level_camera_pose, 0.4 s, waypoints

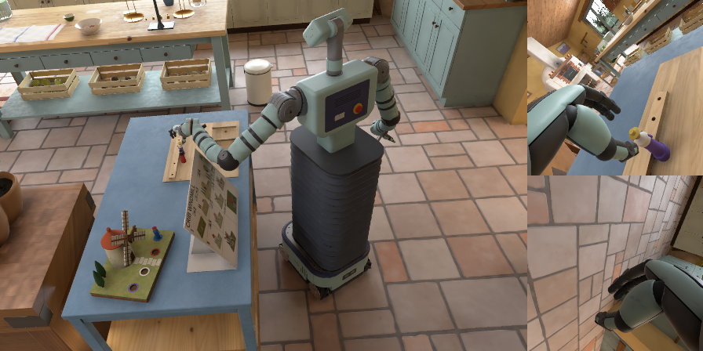R 673 1539 1892, 79 61 -10, -16 36 92, 30, tips 13 18 105, 17 61 105, 4 60 106. L -488 1190 1551, -23 96 18, 75 29 -59, 46, tips 13 -10 104, 18 -69 105, 3 -69 106. Base. Camera 2134, -4 68 73, 100 6 0
R668885723579561490484536592030t500500500i500500500m500500500 L378797638477596518575529441046t500500500i500500500m500500500 B500500500

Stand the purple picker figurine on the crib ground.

Ri500499500 L378809638477596518575529441045t500500501i500501500m500501500
